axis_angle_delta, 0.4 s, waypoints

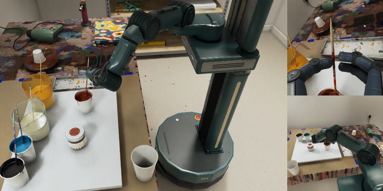R 607 105 974, 42 -81 -40, -89 -29 -36, 7, tips 0 -11 108, 10 11 109, -10 11 109. Camera 477 958 1624, -9 -72 -69, -99 12 1

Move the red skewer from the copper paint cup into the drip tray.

position: 0.0 0.0 0.0; gripper: 0.1; thumb: 0.0 0.5 0.0; index: 0.0 -0.7 0.0; middle: 0.0 -0.7 0.0
